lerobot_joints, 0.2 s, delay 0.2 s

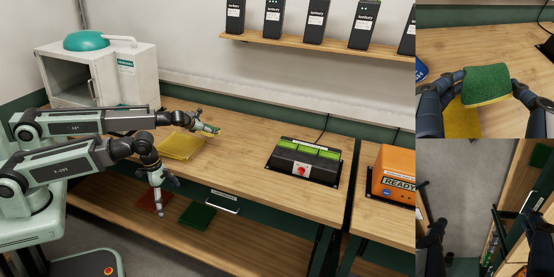R joints 17 105 20 0 -90 -75, 517 -313 1051, 25 -7 -97, 53 85 7, 126, tips 0 -75 146, 12 74 147, -12 74 147. L joints -8 87 193 -40 -45 143, 836 169 1003, 74 35 -58, 45 -89 3, 75, tips 0 50 145, 12 -42 147, -12 -42 147. Torso joints 661. Camera 383 -1127 1821, 28 80 -54, 95 -32 0
{"right_j1.pos": 17.2, "right_j2.pos": 105.3, "right_j3.pos": 20.2, "right_j4.pos": 0.2, "right_j5.pos": -90.3, "right_j6.pos": -74.7, "right_grip.pos": 100, "right_thumb_x.pos": 0.0, "right_thumb_y.pos": -74.9, "right_thumb_z.pos": 145.6, "right_index_x.pos": 11.5, "right_index_y.pos": 73.6, "right_index_z.pos": 146.7, "right_middle_x.pos": -11.5, "right_middle_y.pos": 73.6, "right_middle_z.pos": 146.7, "left_j1.pos": -8.2, "left_j2.pos": 87.5, "left_j3.pos": 192.8, "left_j4.pos": -39.7, "left_j5.pos": -45.2, "left_j6.pos": 143.4, "left_grip.pos": 59, "left_thumb_x.pos": 0.0, "left_thumb_y.pos": 49.7, "left_thumb_z.pos": 145.4, "left_index_x.pos": 11.5, "left_index_y.pos": -41.9, "left_index_z.pos": 146.8, "left_middle_x.pos": -11.5, "left_middle_y.pos": -42.3, "left_middle_z.pos": 147.0, "t1.pos": 661.5}

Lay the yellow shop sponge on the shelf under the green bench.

{"right_j1.pos": 17.2, "right_j2.pos": 105.2, "right_j3.pos": 19.2, "right_j4.pos": 0.2, "right_j5.pos": -90.2, "right_j6.pos": -74.7, "right_grip.pos": 100, "right_thumb_x.pos": 0.0, "right_thumb_y.pos": -74.9, "right_thumb_z.pos": 145.6, "right_index_x.pos": 11.5, "right_index_y.pos": 73.6, "right_index_z.pos": 146.8, "right_middle_x.pos": -11.5, "right_middle_y.pos": 73.6, "right_middle_z.pos": 146.8, "left_j1.pos": -15.1, "left_j2.pos": 90.0, "left_j3.pos": 127.5, "left_j4.pos": -32.8, "left_j5.pos": -50.1, "left_j6.pos": 140.7, "left_grip.pos": 47, "left_thumb_x.pos": 0.0, "left_thumb_y.pos": 46.0, "left_thumb_z.pos": 145.6, "left_index_x.pos": 11.5, "left_index_y.pos": -38.8, "left_index_z.pos": 146.7, "left_middle_x.pos": -11.5, "left_middle_y.pos": -38.0, "left_middle_z.pos": 146.6, "t1.pos": 661.5}
